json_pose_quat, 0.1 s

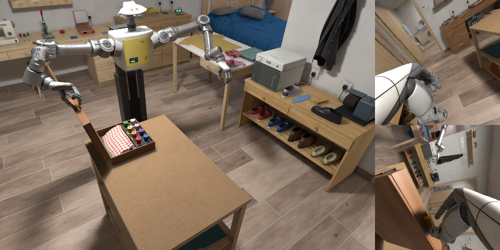R 601 -594 363, 65 15 -75, 2 98 21, 9, tips 16 34 134, 17 70 135, 7 47 80, -11 43 71. L 564 497 193, 9 -6 -99, -99 -9 -9, 50, tips 13 -18 134, 25 -83 136, 7 -83 135, -11 -84 131. Base. Camera 1834 -769 1054, -65 48 -59, 58 82 2
{"right": {"position": [0.601, -0.594, 0.363], "rotation": [0.343, 0.046, 0.933, 0.095], "gripper": 0.009, "thumb": [0.016, 0.034, 0.134], "index": [0.017, 0.070, 0.135], "middle": [0.007, 0.047, 0.080], "ring": [-0.011, 0.043, 0.071]}, "left": {"position": [0.564, 0.497, 0.193], "rotation": [0.008, -0.737, 0.673, -0.055], "gripper": 0.050, "thumb": [0.013, -0.018, 0.134], "index": [0.025, -0.083, 0.136], "middle": [0.007, -0.083, 0.135], "ring": [-0.011, -0.084, 0.131]}, "base": [0.000, 0.000, 0.000]}

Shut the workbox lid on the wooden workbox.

{"right": {"position": [0.605, -0.592, 0.359], "gripper": 0.006, "thumb": [0.016, 0.032, 0.134], "index": [0.016, 0.070, 0.135], "middle": [0.007, 0.047, 0.081], "ring": [-0.010, 0.043, 0.071]}, "left": {"position": [0.564, 0.496, 0.194], "index": [0.025, -0.083, 0.135], "middle": [0.007, -0.084, 0.136]}}
